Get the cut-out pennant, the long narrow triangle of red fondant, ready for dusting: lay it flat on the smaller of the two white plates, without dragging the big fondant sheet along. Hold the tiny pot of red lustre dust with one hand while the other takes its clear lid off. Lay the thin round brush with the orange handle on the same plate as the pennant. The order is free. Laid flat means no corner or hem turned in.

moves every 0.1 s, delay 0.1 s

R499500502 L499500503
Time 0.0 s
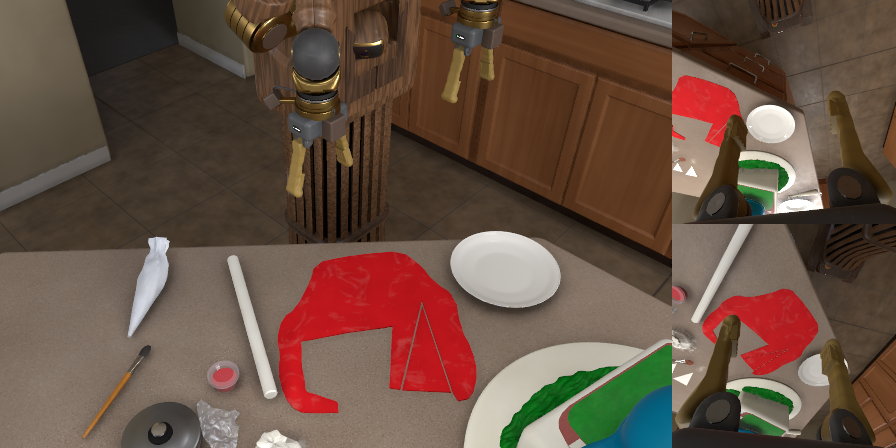C541 R492657458500600500570499571100e482555521 L560646510500600500571500571100e559564585

R499501501 L499501501
R499506501e511517488 L499506501e508521487
R499514501e510525488 L499514501e508529487
R498523501e510533487 L498523502e508537488
R498530501e511538486 L498530502e509541487
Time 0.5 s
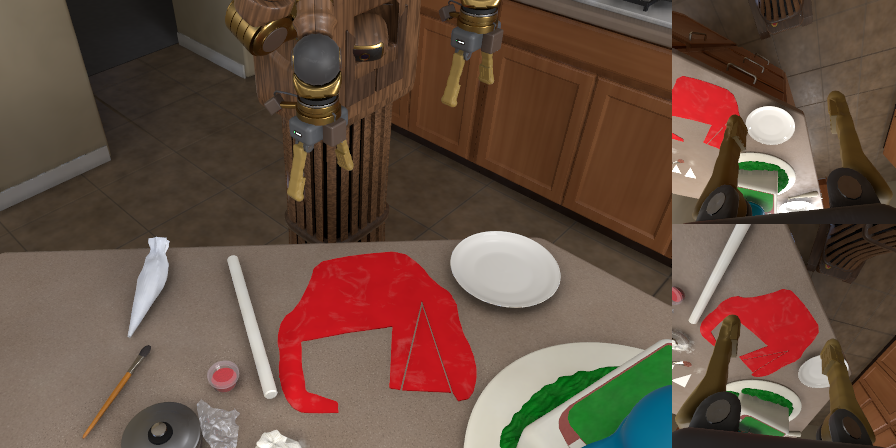C541 R492661458500600500570499571100e483558521 L560649510500600500570500571100e559568585

R498532501e511539485 L498532502e509543487
R499532501e511539486 L499532502e508543487
R499530501e511539487 L499530501e508542487
R498528502e511538488 L499528502e508542488
R498527502e511538489 L499527502e508541488
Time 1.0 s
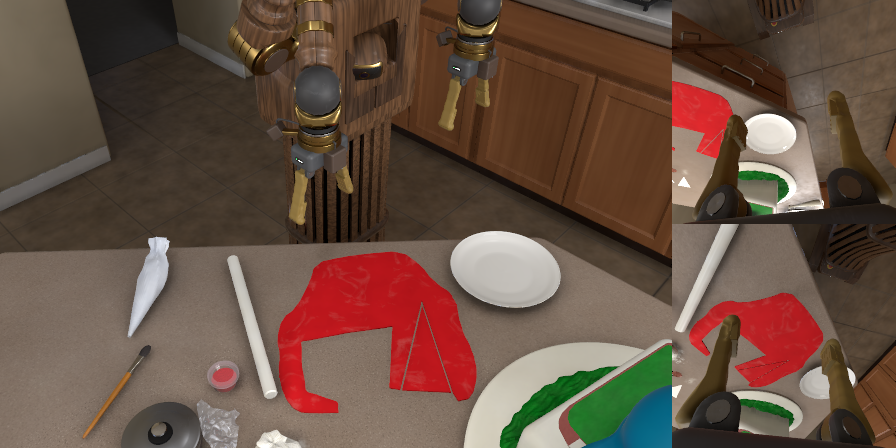C541 R492673458500600501570499571100e483568520 L560661510500600501571500571100e559577585

R498526501e510537489 L499526502e508541489
R499526501e510537489 L499526502e508541489
R499527501e510538489 L499527501e508541488
R499527501e510538489 L499527501e508541488
R499525501e510537490 L499525501e508541489
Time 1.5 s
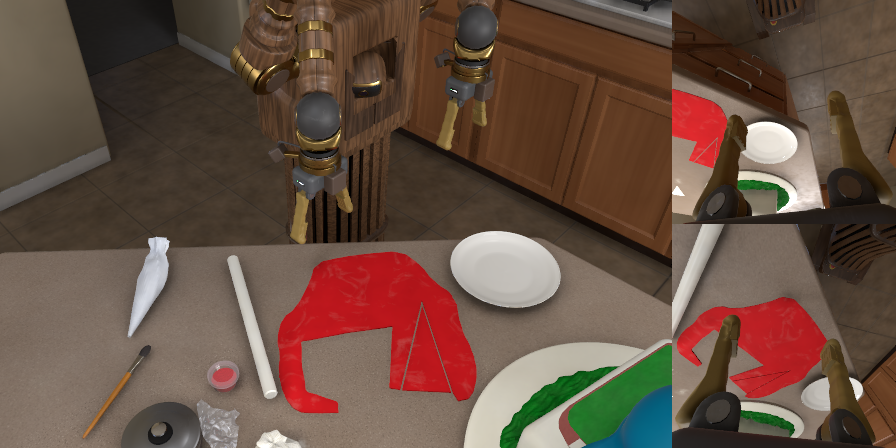C541 R492684458500600500570499571100e483579520 L560672511500600500570500571100e559589585

R499519501e510534492 L499520502e507538490
R498511501e510526492 Le507530490
hold
hold
hold
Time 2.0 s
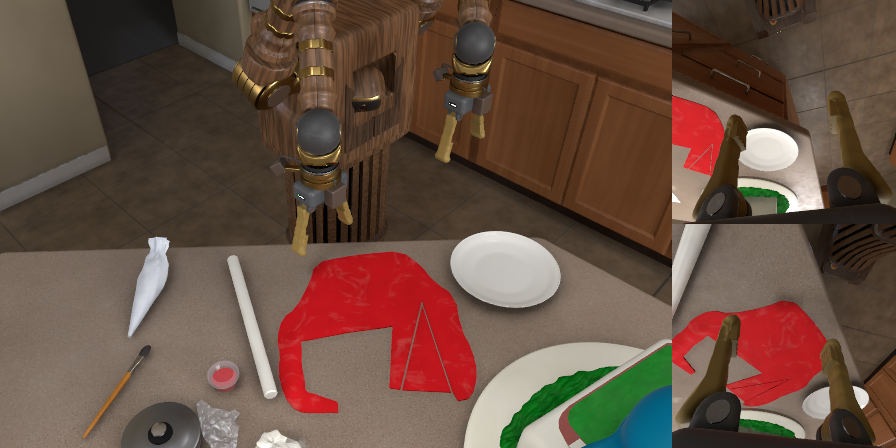C541 R492690458500600500570500571100e483588521 L560678511500600500570500571100e559597585

hold
R508502490496505498491 L507499507494503499496
R517504479492510497480 L516497514488507498491
R526505468488515495500 L524495519483510498500
R531506462485518495485 L527493522481512498495
R533506458484519494500 L528493523481512498500
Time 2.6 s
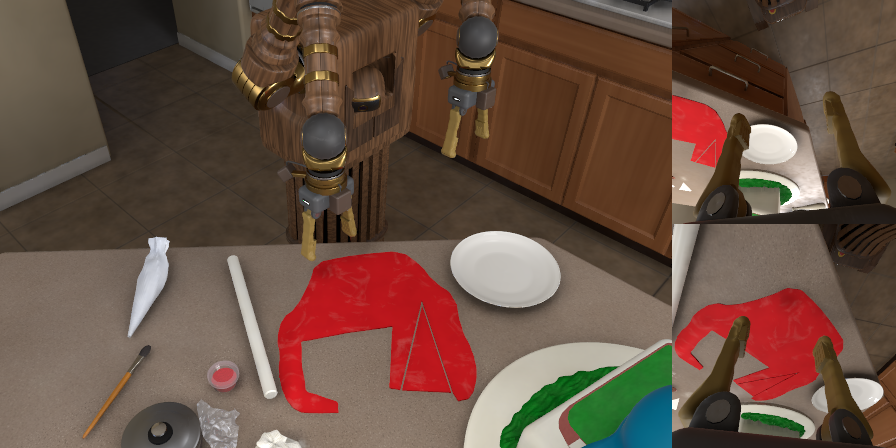C541 R497691453503600494576502565080e485589519 L564678513501600491574505567091e562593592

R534506456483520494488 L527492524480512497495
R534506456483520494500 L527493524480512497500
R535506456483520494488 L528492524480513497495
R535506456483520494500 L527492524480513498500
R534506456482520493488 L528492524480513498495
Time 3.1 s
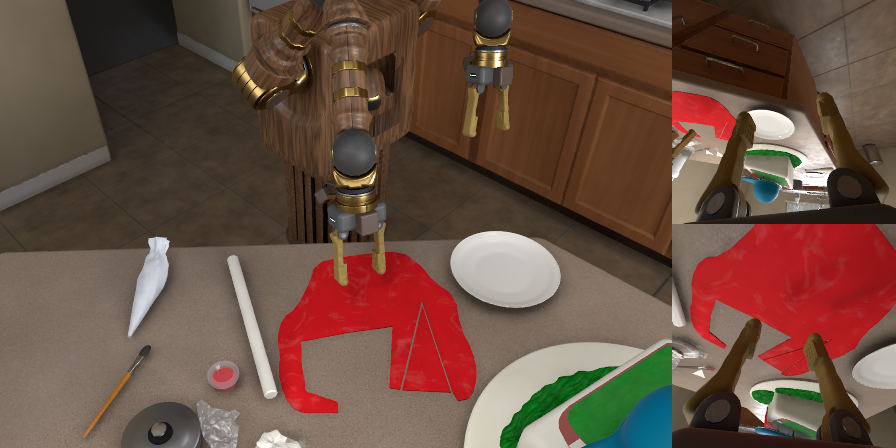C541 R510694436505596472591507542049e496596516 L575675522501593464585518550076e571587612

R534505456482520493500 L527492524480512497500
R533505457482520493488 L527492524480512497496
R532505458483520494500 L526492524480512497500
R532507459483520494492 L526493523481512498497
R530511462484518494500 L524494521483511498500
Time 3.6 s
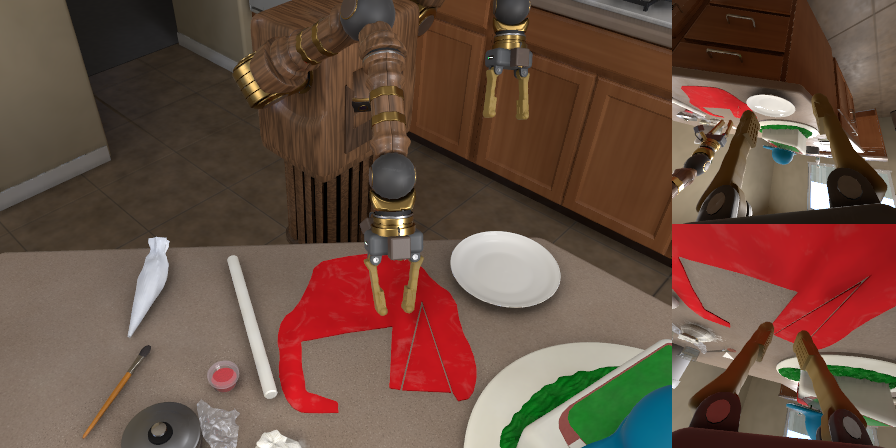C541 R523696418502587451599506513027e510610514 L587672531496580440592526529067e584590633

R525516465486515495500 L519495518486509498500
R516523473 L512496512490505498500
R508527480495505498500
R502522489
R498512495498501499500
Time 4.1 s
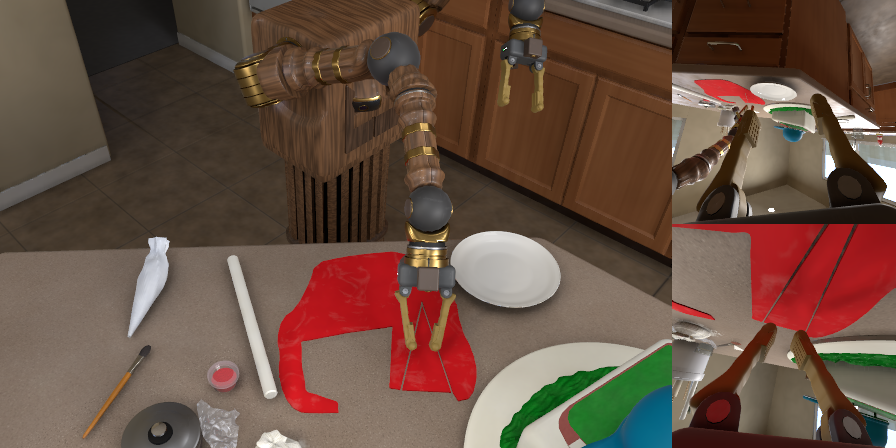C541 R533703405496579438600501494020e521628510 L594670537490568428595528513064e595600649

hold
hold
hold
hold
hold
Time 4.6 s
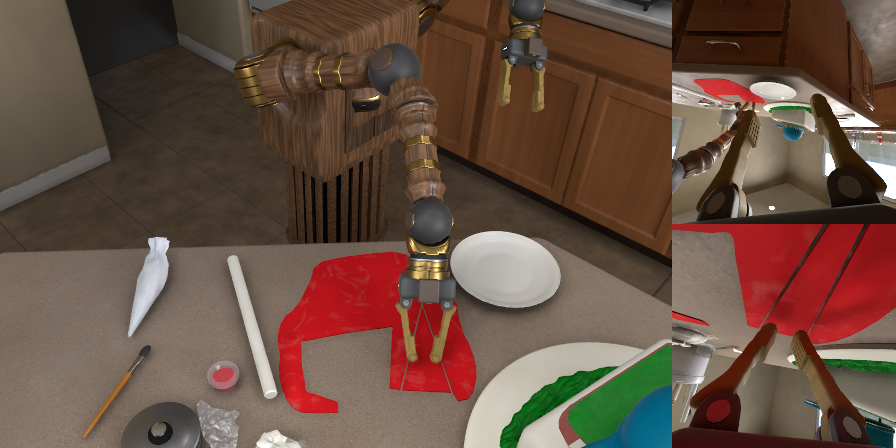C541 R533707403496578437600500494020e521631509 L594670537491568427595527513064e595600649

L498499502
L497498503e514512491
R497498502 Le514512491
L497498502
hold
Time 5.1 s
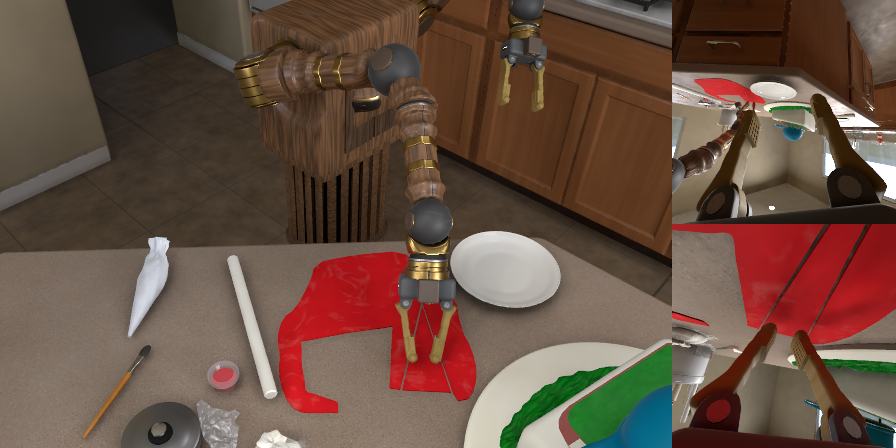C541 R533707403496578437600501494020e521631509 L594670537491568427595527513064e596601650

hold
hold
hold
R499502501
R499506500500500499500
R499509500
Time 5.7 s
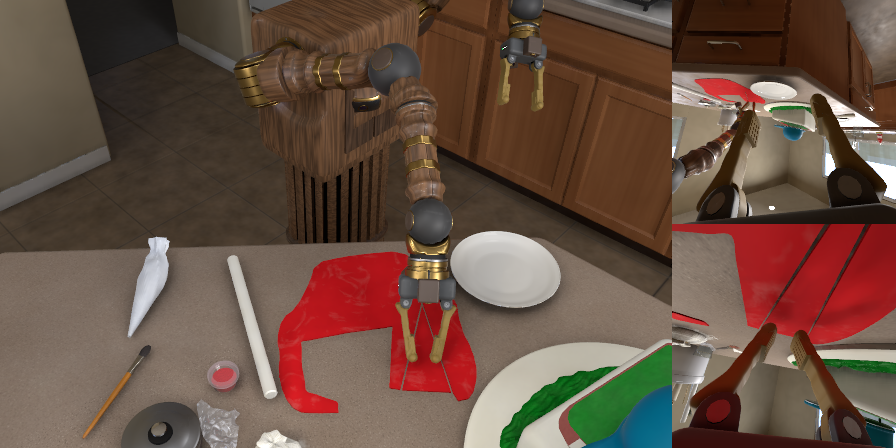C541 R533707403496578437600500494020e521631509 L594670537491568427595527513064e596601650

R498509500
hold
R498502501
R499501496
R499501489
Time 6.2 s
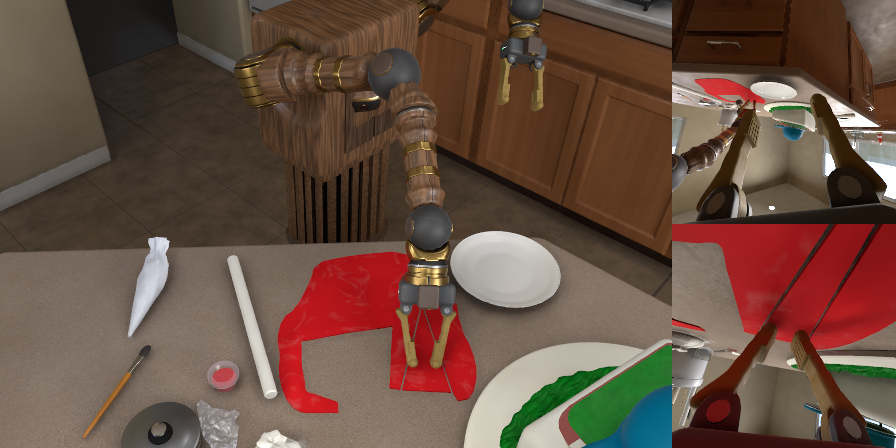C541 R534710403496578437600500494020e521633508 L594670538491568427595527513064e596601650

R500501483
R500500481
R500500481
R499500482
R498500488
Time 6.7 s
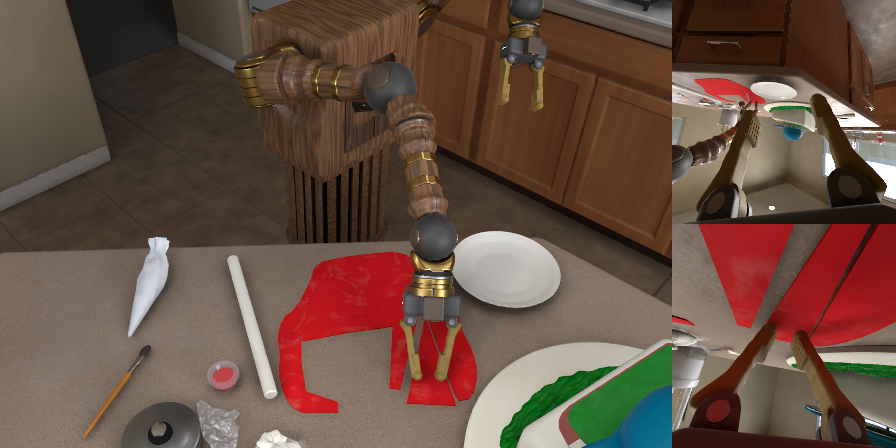C541 R535710396496578437600500494020e519637503 L594670538491568427595527513064e596601650

hold
R497500498
hold
hold
hold
R497495502
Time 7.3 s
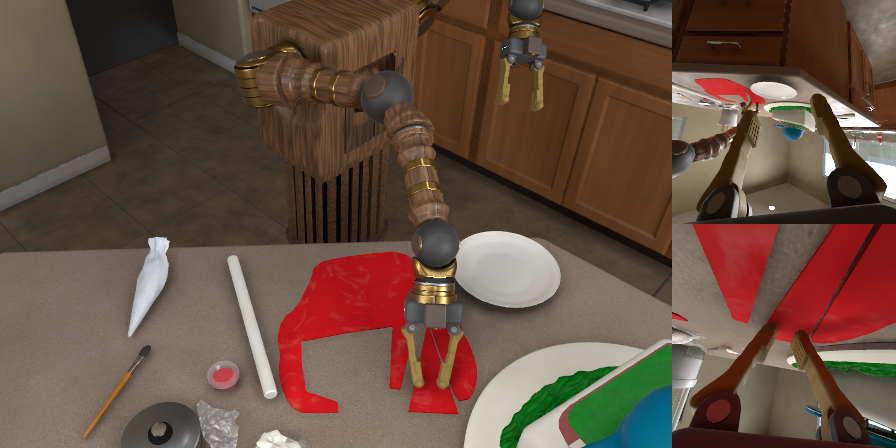C541 R535710393496578437600500494020e518640500 L594670538491568427595527513064e596601650

R497491501500501499517
R495489497500505499500
R492491493500509498532
R490494490500512497500
R490498490500512497500
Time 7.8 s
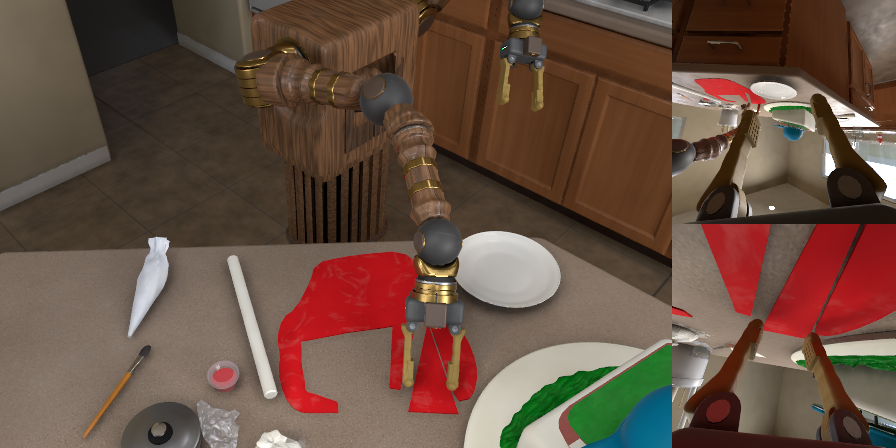C541 R534707391492578438599499486052e517642498 L594670537491568427595527513064e596601650

R492501494499509498500
R494504499
R495506502
R496505503
hold
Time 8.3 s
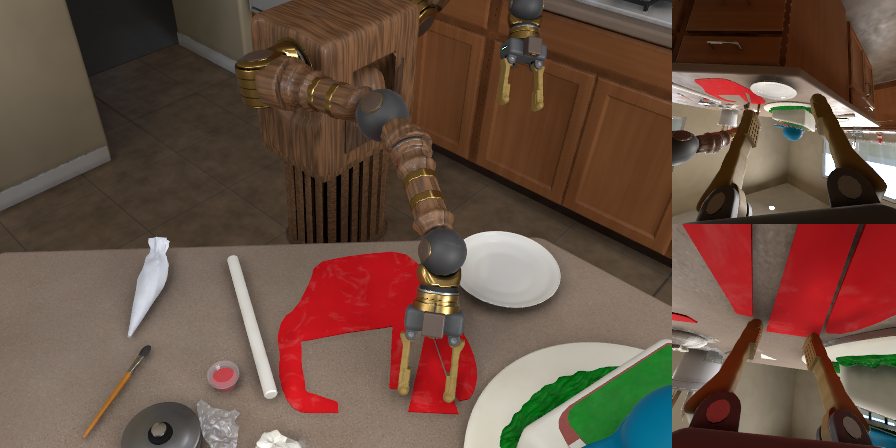C541 R533709388488578438598497478052e516647496 L594670537491568427595527513064e596601650

R497501504
R496499505
R494499505500500499494
R493499505
R492499505500500499492
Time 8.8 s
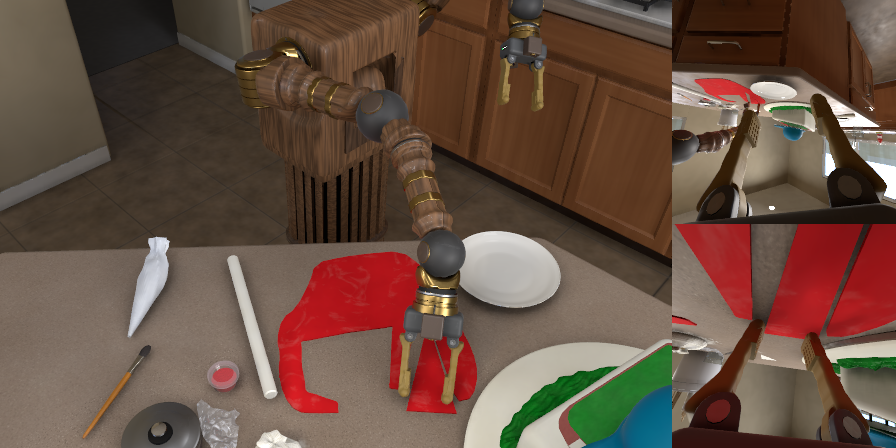C541 R532710388489578438598497478046e516647496 L594670537491568427595527513064e596601650

R492499505
R492499504500500499490
R492500504500500498490
R491499504500500498495e494517489
R491499504
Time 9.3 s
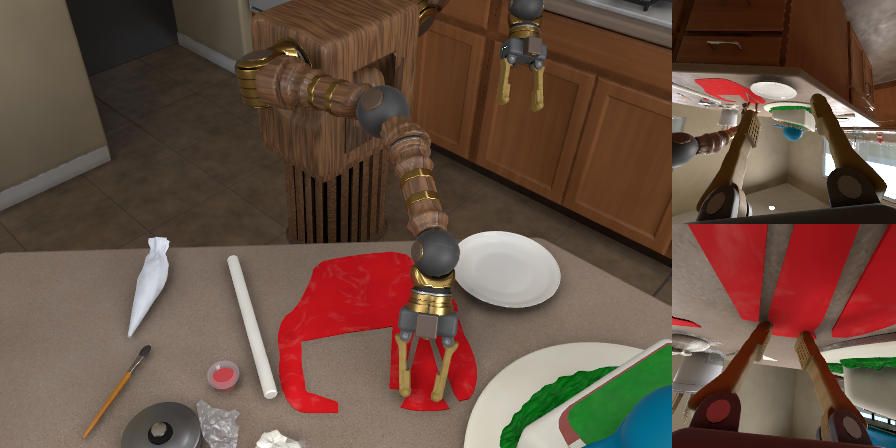C541 R531710389490578438598495478028e516645497 L594670537491568427595527513064e596601650

R492499503500500499492
R492500503
R492499503499500499494
R492500503
R492500503500500499494
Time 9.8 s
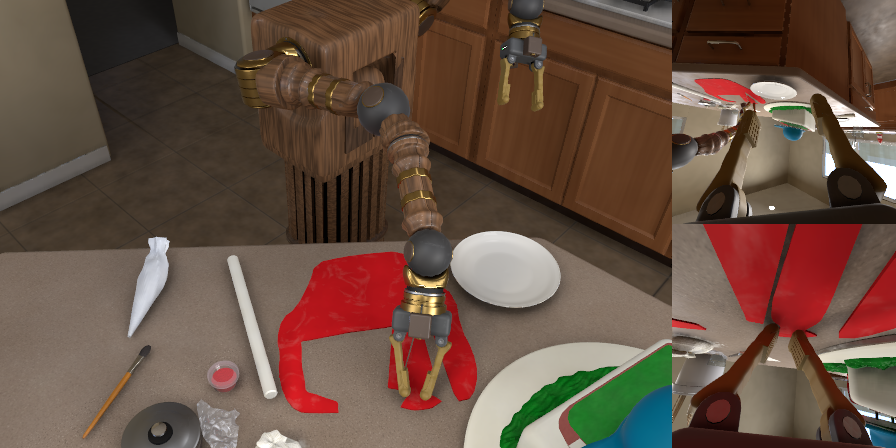C541 R529710389491578438597494478014e516644497 L594670537491568427595527513064e596601650

R492500503500500499500
R492500503
hold
hold
hold
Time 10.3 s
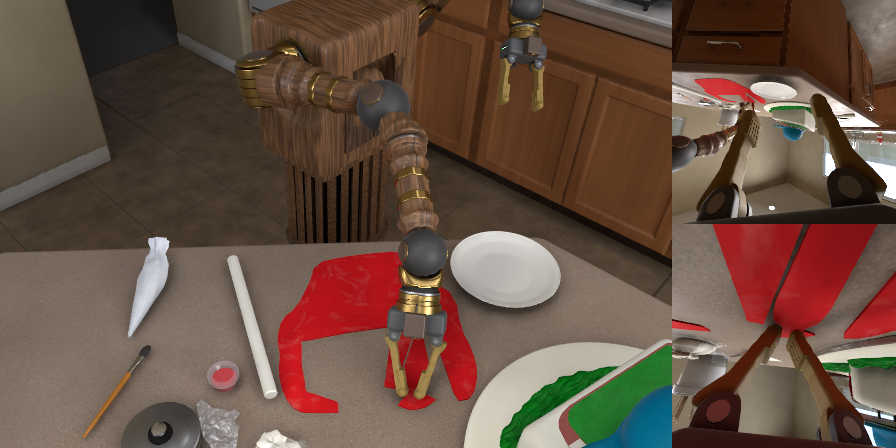C541 R527710389491577437597493478009e516643497 L594670538491568427595527513064e596601650

R496500503500500499497
hold
hold
hold
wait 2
R497499502500500500490
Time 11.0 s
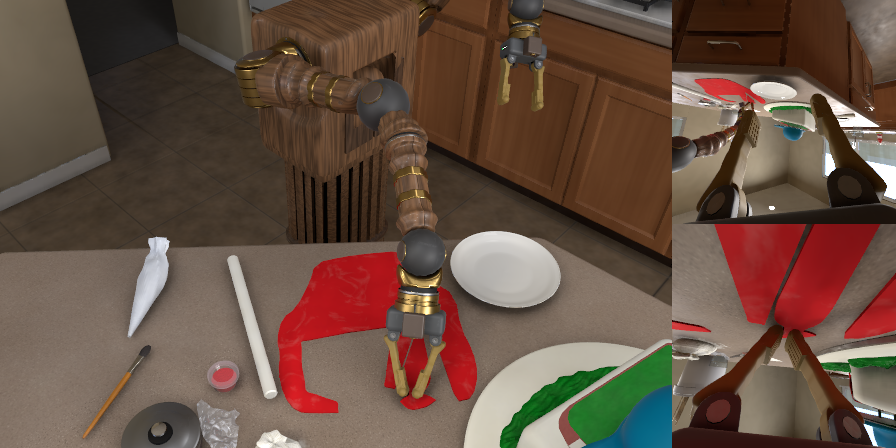C541 R527710389492577437597493478005e516642497 L594670538491568427595527513064e596601650

hold
hold
hold
hold
hold
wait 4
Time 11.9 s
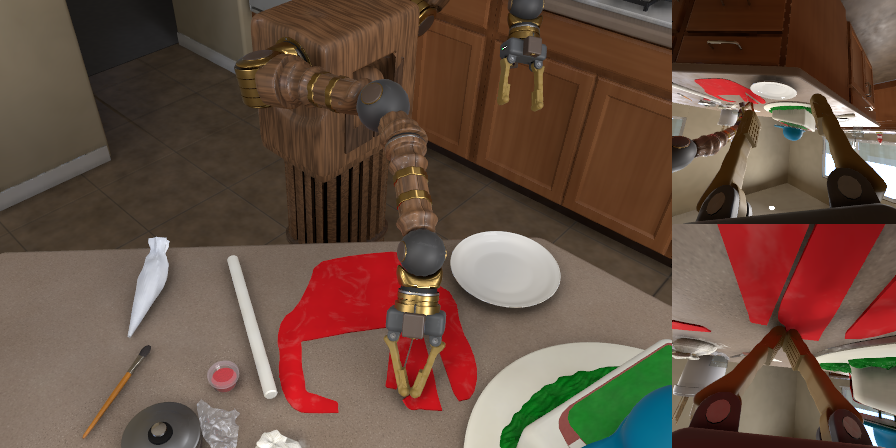C541 R527710389491578437597493478000e516643497 L594670537491568427595527513064e596601650

R497497502
R497495502
R497493502
R497489503
R497487503
R497485503
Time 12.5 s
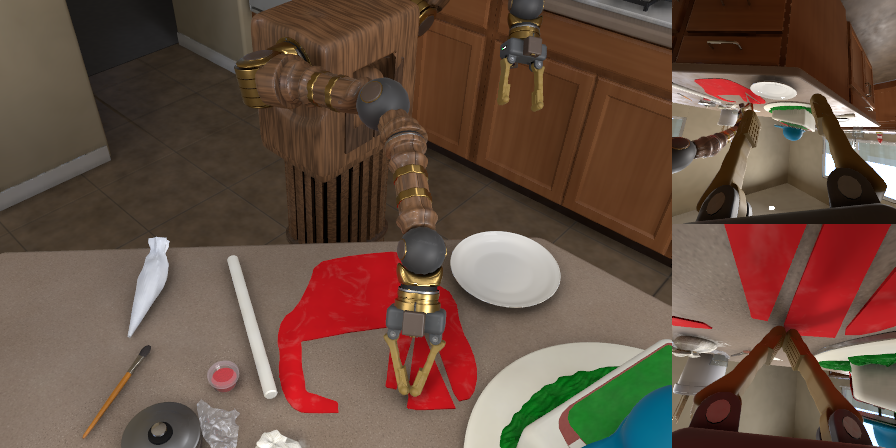C541 R527708389491578437597493478000e516642497 L594670537491568427595527513064e596601650

R498484503
R498485503
hold
hold
hold
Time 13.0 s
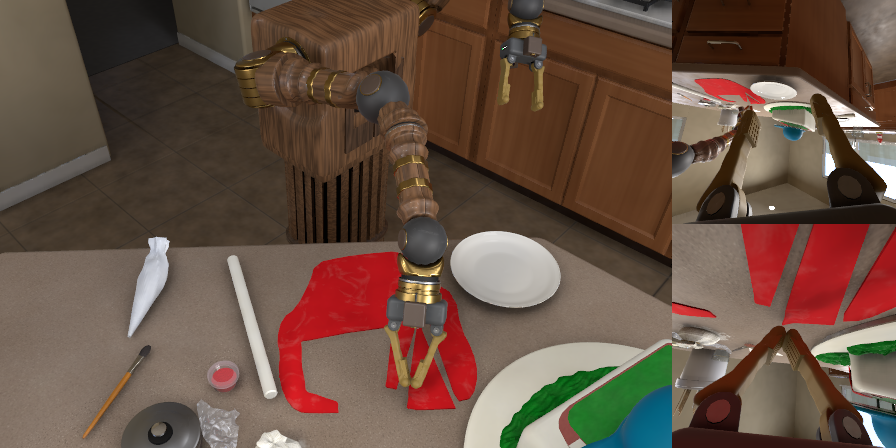C541 R527704389491578437597493478000e516639498 L594670537491568427595527513064e596601650

hold
R502501502500497501526
R507504502500495502540
R511508502501493502540
R511510502501493502539
R508512503
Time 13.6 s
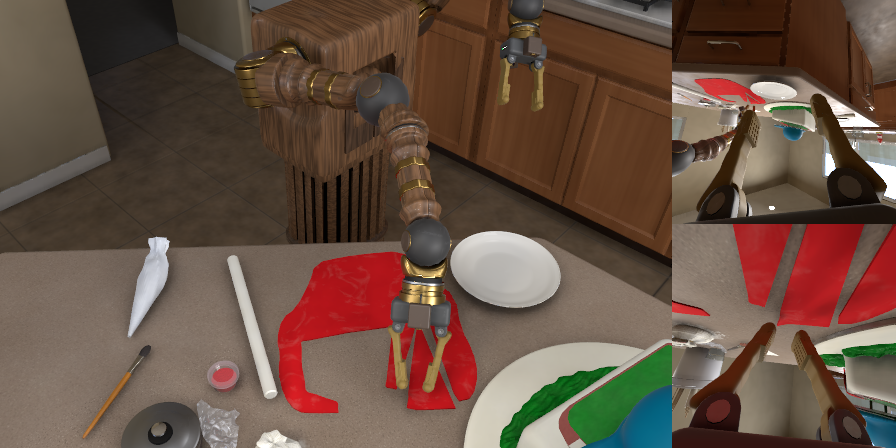C541 R529705389492578437598495482032e516640498 L594670537491568427595527513064e596601650

R503512503500497501500
R500509503
hold
R496501503
R494499504500500499494
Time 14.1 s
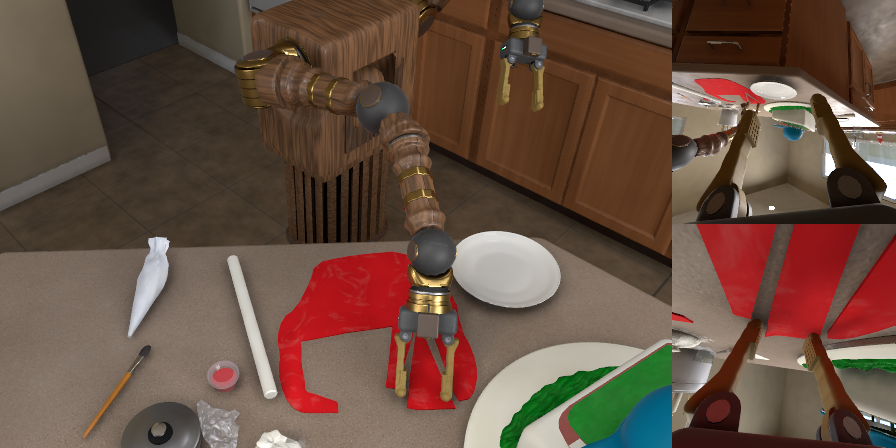C541 R532710389494578437599497487052e516644497 L594670537491568427595527513064e596601650

R493499503
R492499503500500499492
R492499503
R492500503500500499490
R492500503500500499490
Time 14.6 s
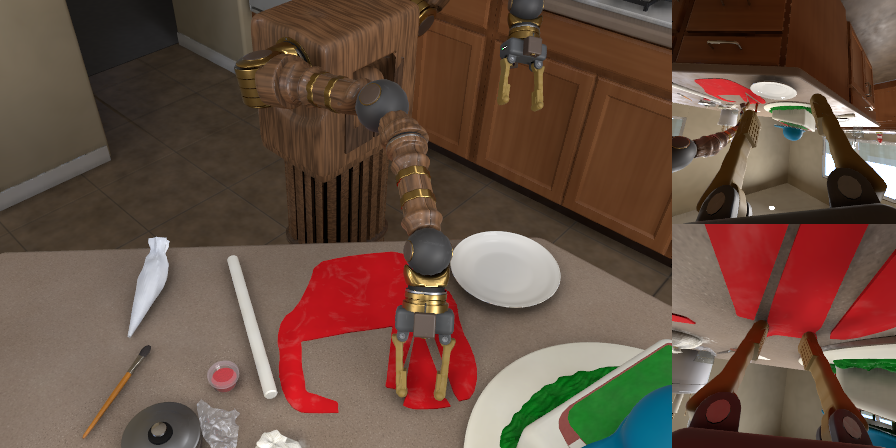C541 R531710389494578437599496487040e515642497 L594670537491568427595527513064e596601650

R492499503500500499495
R491500503
R491500503500500499493
R491500503500500498500
R492500502500500498493
